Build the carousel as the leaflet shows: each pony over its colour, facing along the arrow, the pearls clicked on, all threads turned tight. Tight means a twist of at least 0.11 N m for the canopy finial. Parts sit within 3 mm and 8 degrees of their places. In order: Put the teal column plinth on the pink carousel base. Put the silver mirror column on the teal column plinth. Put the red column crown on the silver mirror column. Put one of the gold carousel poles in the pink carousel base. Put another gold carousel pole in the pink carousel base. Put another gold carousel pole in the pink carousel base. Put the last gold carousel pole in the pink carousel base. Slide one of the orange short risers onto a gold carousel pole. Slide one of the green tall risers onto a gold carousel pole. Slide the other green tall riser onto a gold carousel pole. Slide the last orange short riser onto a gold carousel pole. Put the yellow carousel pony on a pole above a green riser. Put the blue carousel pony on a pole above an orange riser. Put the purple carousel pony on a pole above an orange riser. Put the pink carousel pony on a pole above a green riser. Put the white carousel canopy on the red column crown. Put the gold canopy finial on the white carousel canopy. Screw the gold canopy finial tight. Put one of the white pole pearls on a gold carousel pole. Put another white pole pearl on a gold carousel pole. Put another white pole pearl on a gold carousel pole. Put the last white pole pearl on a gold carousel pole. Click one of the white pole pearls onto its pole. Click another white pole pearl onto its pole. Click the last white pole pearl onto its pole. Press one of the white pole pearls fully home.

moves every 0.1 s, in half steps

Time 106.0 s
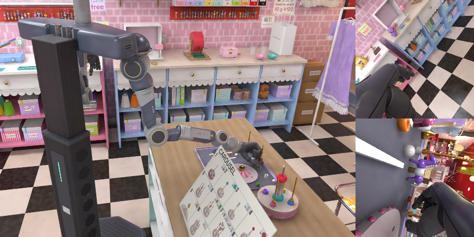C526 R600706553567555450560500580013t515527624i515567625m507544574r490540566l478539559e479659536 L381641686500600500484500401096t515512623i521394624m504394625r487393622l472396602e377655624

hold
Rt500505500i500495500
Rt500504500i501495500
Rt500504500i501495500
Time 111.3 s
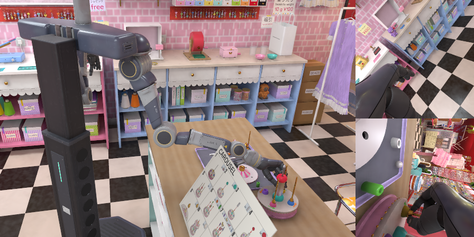C526 R610697501547556432583498556002t515535624i516559625m507544567r490542559l479541554e489654526 L381641686500600500484500401096t515512623i521394624m504394625r487393622l472396602e377655624

Rt500501500i500499500
Rt500499500i500501500
Rt500498500i500502500
Rt500497500i500503500
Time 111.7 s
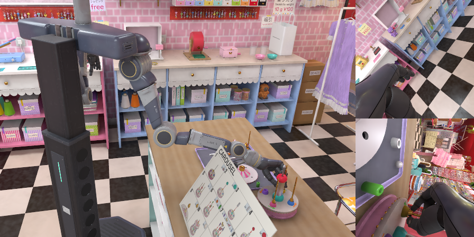C526 R610697501547556432583498556004t515533624i516560625m507544567r490542559l479541554e489654526 L381641686500600500484500401096t515512623i521394624m504394625r487393622l472396602e377655624

Rt500496500i500504500
Rt500494500i499505500m500500502r500499503l500499502
Rm500501503r500498503l501498503
Ri499503500m499501504r500498504l501498503
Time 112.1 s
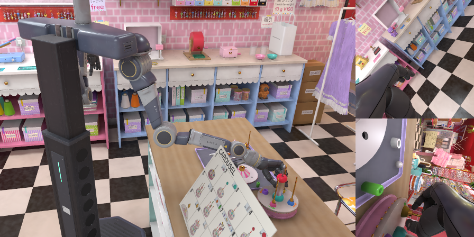C526 R610697501547556432583498556013t515527624i515566625m507544569r490540562l479539556e489654526 L381641686500600500484500401096t515512623i521394624m504394625r487393622l472396602e377655624

Rm499500502r500499503l501499502
R498496498m500500502l500500502
R498480498m500500502r500500502
R498462498l500500501
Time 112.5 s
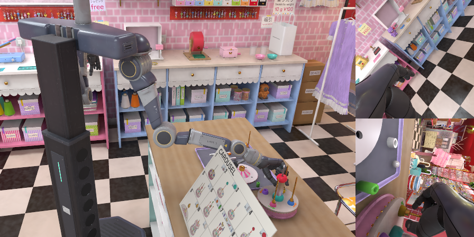C526 R610695501547556432583498556014t515527624i515567625m506544572r490540565l479539558e489654525 L381641686500600500484500401096t515512623i521394624m504394625r487393622l472396602e377655624

R498444498m500500502r500500502l500500501
R498430498
R498416498m500499501e501494480
R498408502502500500500m500499501
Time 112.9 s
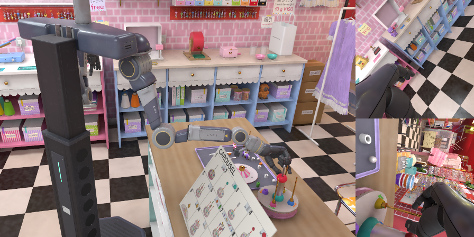C526 R610678501548556432583498556014t515527624i515567625m506544574r490540566l478538559e488654522 L381641686500600500484500401096t515512623i521394624m504394625r487393622l472396602e377655624

R496412515507504503500
R493426533513508508500
R491448552520514513500
R489470566527518516500
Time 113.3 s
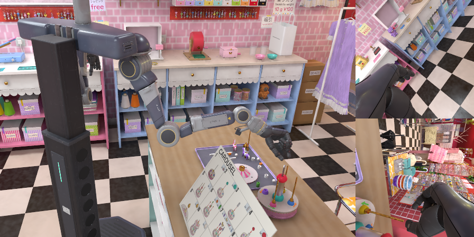C526 R609665511538567436587498550013t515527624i515567625m506543574r490540566l478538559e493651522 L381641686500600500484500401096t515512623i521394624m504394625r487393622l472396602e377655624

R488482570529518516500
R486488571531518516500
R486490569530518514500
R488492568530518512500
